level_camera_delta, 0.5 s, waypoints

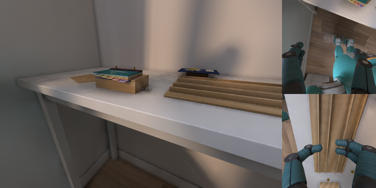R 318 -14 167, 1 100 4, 33 -4 94, 30, tips 0 -24 129, 12 23 131, -12 23 130. L -210 -113 125, 0 100 0, 98 0 -22, 126, tips 0 75 145, 12 -74 147, -12 -74 147. Base. Camera 91, 0 35 94, 100 0 0

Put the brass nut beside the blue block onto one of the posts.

R613500452498495500499t500499500i500500500m500500500 L500500500 B500500500
